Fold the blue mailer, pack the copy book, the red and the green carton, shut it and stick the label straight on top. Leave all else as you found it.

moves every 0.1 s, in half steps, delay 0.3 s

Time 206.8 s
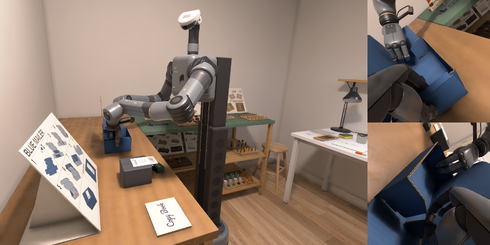C515 R388602556460590484529496404000t517537607i524550608m506545564r486543556e462555646 L414600509500600500534500406007t517464623i525440623m506440623r486456556e497538444

L500500500
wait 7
L498502500t502481492i499508497
L498508500t502482493m500505497
L498512500t502483494i499507498
L500514500m500504498
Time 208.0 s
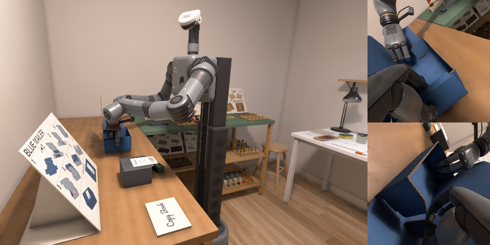C515 R388602556460590484529496404000t517537607i524550608m506545564r486543556e461555646 L414599509500600500534500406007t517464623i525440623m506440623r486456556e497537444

L498514502t502484494i499506498
L498518500502498498500
L498522498m500503499
L498526498t502483494i500504499m500502499
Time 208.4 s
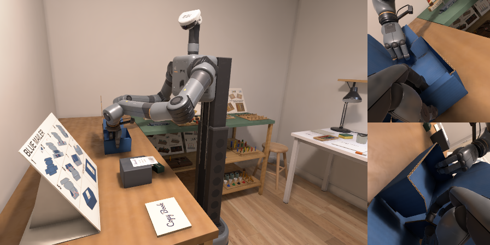C515 R388602556460591484529496404000t517537607i524550608m506545564r486543556e461555646 L414601509499600500534500406008t517465623i525440624m506440622r486457555e497538445

L498532498
L497534496m500501500
L499536496
L499538496
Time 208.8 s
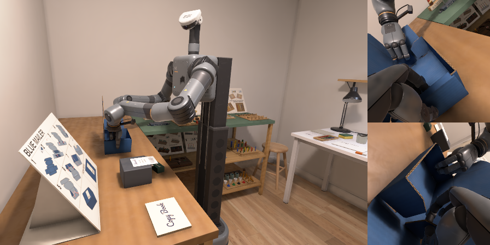C515 R388602556460590484529496404000t517537607i524550609m506545564r486543556e461555646 L414602509498600500534501406008t517466623i525441623m506441622r486457555e498538445

hold
L499538496
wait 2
Lt502475491i499507498m500504498
Lt502473489i499508497m500505497
hold
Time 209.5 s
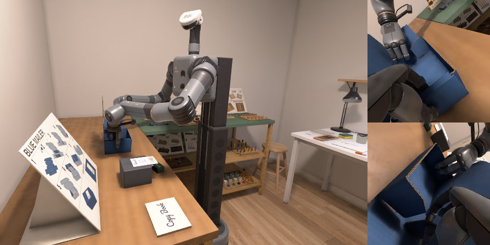C515 R388602556460590484529496404000t517537607i524550609m506545564r486543556e461555645 L414602509496600499534501406007t518466623i524442623m506442622r486457554e498539445

hold
L499538496
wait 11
L499534496
L499530496
L499526496t502474490m500504499
L499520496t502475490i500507498
L499516496m500504498
L498512498
L498508498
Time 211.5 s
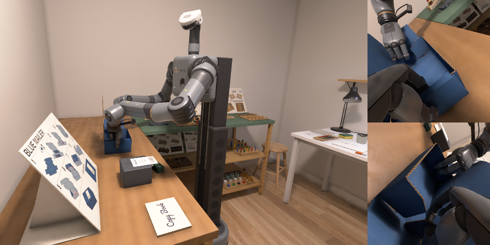C515 R388602556460590484529496404000t517537607i524550609m506545564r486543556e462555646 L414602509497600499534500406007t517466623i525442623m506442622r486457554e498539445

L498504498
L498498498
Rt505518489i499485490 L498496500
L498492500
